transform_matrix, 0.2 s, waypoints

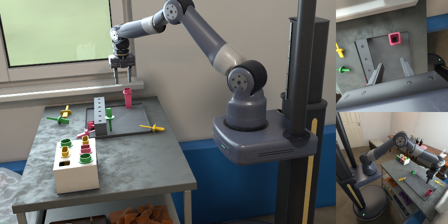R 460 -491 167, 1 -13 -99, -100 -10 0, 48. Base. Camera 588 1259 683, -17 -92 -36, -98 20 -4
matrix: 0.095 -0.995 0.014 0.460 -0.986 -0.096 -0.134 -0.491 0.134 -0.001 -0.991 0.167; gripper: 0.048
base: 0.000 0.000 0.000

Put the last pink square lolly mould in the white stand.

matrix: -0.004 -1.000 0.001 0.440 -0.991 0.003 -0.135 -0.557 0.135 -0.002 -0.991 0.154
